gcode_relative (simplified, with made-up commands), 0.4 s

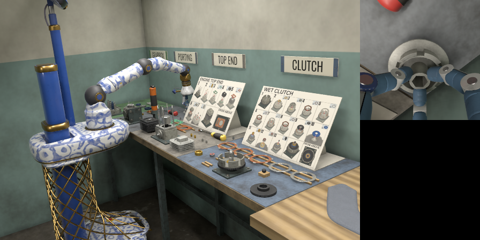R 709 112 51, 8 1 -100, 96 26 8, 20, tips 0 -19 146, 16 9 145, -15 9 145. Base. Camera -442 -1782 580, 47 84 -27, 86 -51 -8

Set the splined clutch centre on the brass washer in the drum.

G91 G1 X-58.0 Y-29.5 Z39.3 A0.2 B0.1 C12.3 S5.5
M100 (thumb) 0.0 1.4 -0.5
M100 (index) -2.5 -1.5 -2.0
M100 (middle) 3.2 -1.7 -2.4
